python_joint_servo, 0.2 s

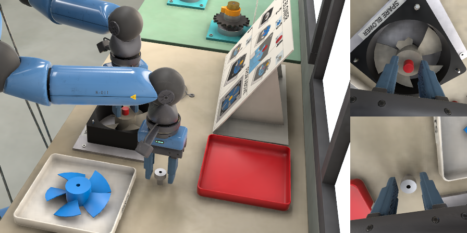R joints -2 3 88 0 -90 -74, 453 -201 29, 0 0 -100, -97 23 0, 40. L joints -40 2 97 0 -99 -20, 362 -19 72, 0 0 -100, 87 50 0, 36. Torso joints 803. Base. Camera 435 -988 746, 4 81 -58, 100 -1 6
right.servo_j([-0.041, 0.048, 1.533, -0.003, -1.578, -1.296])
right.gripper.move(0.040)
left.servo_j([-0.694, 0.028, 1.691, 0.000, -1.719, -0.353])
left.gripper.move(0.036)
torso.move(0.803)
base.move(0.000, 0.000, 0.000)

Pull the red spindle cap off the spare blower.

left.servo_j([-0.695, 0.026, 1.693, -0.001, -1.719, -0.353])
left.gripper.move(0.000)
